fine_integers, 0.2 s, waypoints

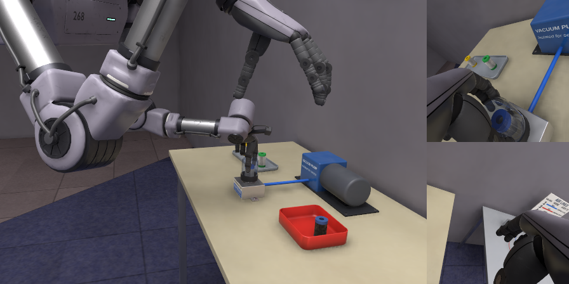R 505 -196 1279, 0 0 -100, 100 0 0, 96, tips 15 -12 123, 26 105 124, 5 106 125, -16 106 122, -40 102 103. L 378 372 952, -1 0 -100, 0 -100 0, 49, tips 16 -15 124, 23 -80 126, 5 -79 125, -12 -42 56, -28 -39 51. Base. Camera 548 -719 1354, -25 93 -28, 96 27 1
50471,-19615,127939,-22164,-22229,-55,9600,1502,-1203,12307,2592,10542,12444,500,10633,12533,-1610,10618,12174,-3972,10202,10319,37751,37219,95238,31397,-39,-84,4923,1562,-1498,12421,2343,-7955,12565,500,-7887,12509,-1167,-4188,5627,-2755,-3926,5130,0,0,0

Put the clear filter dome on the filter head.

50474,-19610,127943,-22166,-22233,-57,9600,1499,-1201,12307,2591,10539,12445,500,10631,12533,-1610,10615,12175,-3972,10200,10320,37750,37214,94949,31394,-42,-64,3449,1613,-2893,12221,2253,-7139,12494,500,-7198,12378,-1144,-4111,5678,-2732,-3934,5123,-9,4,0
